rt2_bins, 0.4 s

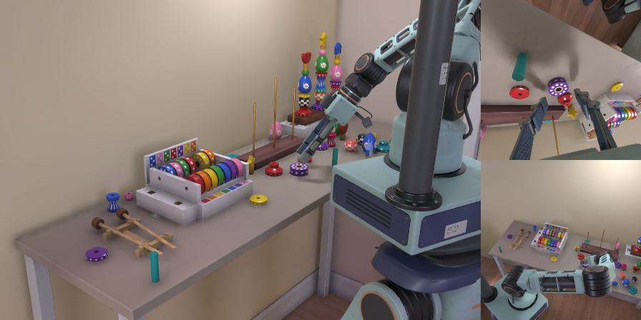R 506 -62 62, 24 53 -81, -85 52 9, 65. Base. Camera -671 772 591, 82 -44 -36, -47 -88 1

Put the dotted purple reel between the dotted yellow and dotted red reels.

0 128 126 125 145 100 150 127 128 128 128
